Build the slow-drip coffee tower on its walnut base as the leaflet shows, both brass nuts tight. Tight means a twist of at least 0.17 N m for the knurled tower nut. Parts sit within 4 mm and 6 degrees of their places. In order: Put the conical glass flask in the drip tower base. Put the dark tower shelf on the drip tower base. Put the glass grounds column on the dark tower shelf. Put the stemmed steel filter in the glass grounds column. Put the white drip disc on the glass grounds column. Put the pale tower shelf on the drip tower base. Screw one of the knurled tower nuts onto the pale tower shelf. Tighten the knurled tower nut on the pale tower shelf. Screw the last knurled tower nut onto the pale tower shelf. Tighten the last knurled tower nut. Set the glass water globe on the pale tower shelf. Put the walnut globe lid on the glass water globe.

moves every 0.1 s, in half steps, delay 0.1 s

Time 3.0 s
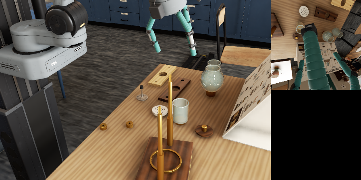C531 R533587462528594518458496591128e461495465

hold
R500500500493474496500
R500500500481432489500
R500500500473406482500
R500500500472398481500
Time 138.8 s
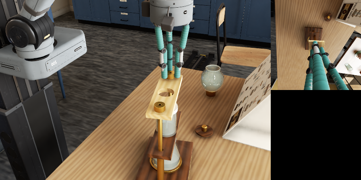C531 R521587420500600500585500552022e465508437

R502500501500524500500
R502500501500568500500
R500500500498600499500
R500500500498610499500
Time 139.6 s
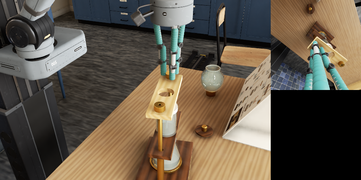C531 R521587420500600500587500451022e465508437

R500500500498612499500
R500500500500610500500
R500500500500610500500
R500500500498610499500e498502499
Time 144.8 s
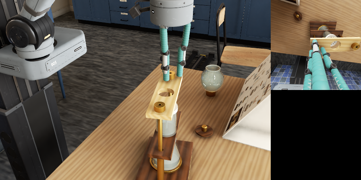C531 R521587420500600500556500417032e465508437

R500500500502388501500
R498500499502390501500
R500500500500390500500
R500500500500388500500
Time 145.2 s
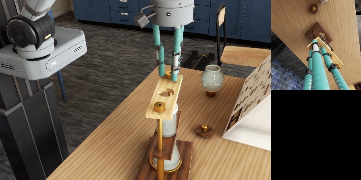C531 R521588420500600500599500485032e465507437

R500500500500398500500
R500500500500436500500
R500500500500476500500
hold
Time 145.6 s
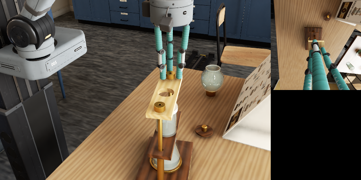C531 R521588420500600500586500552032e465507437

hold
R500500500500502500481
hold
hold
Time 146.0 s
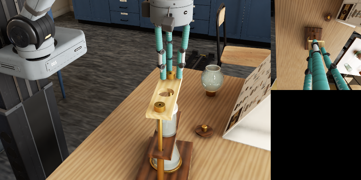C531 R521588420500600500585500553032e465507437

hold
hold
hold
hold
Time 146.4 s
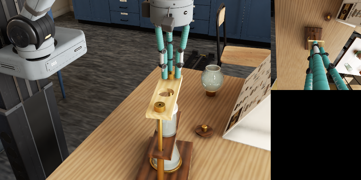C531 R521588420500600500585500553023e465507437

hold
R500500503500506500500
R500500503500544500500
R500500503500584500500e500506497
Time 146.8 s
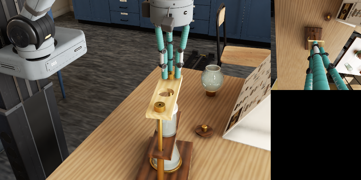C531 R521588420500600500586500551022e465507437

R500500503500602500500
R500500503500608500500
R500500503498608499500
R502500501498606499500
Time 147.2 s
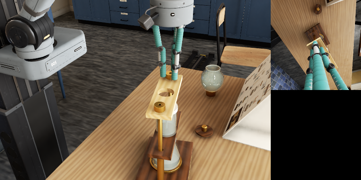C531 R521588420500600500599500484022e465508437

R502500501500606500500
R502500501500608500500
R502500501498606499500
R502500501498606499500
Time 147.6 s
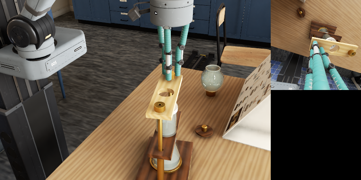C531 R521588420500600500557500418022e465507437

R502500501498608499500e498502499
R502500501498610499500
R502500501498610499500
R503500500500612500500
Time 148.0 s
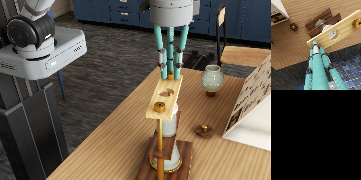C531 R521588420500600500483500402023e465507437

R501500498500612500500
R499500502501608498500
R500500503500568497500
R502500501498530499500
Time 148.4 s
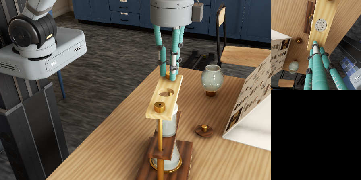C531 R520588420500600501419500441023e465507437

hold
hold
R500498500500502500516
hold
